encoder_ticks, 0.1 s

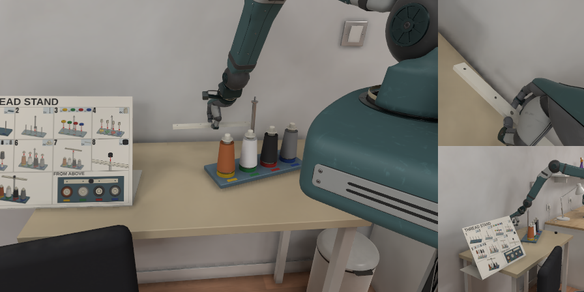R joints 28 66 84 -8 10, 645 -287 889, 7 8 -99, 81 -59 1, 9, tips 18 31 106, 18 64 107, 6 45 64. Torso joints 800. Base. Camera 22 497 1309, 54 -72 -44, -79 -61 3
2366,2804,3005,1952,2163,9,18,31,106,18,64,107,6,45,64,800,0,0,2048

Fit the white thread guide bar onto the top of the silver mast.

2387,2704,3110,1954,2163,0,18,37,104,19,57,105,6,45,63,800,0,0,2048
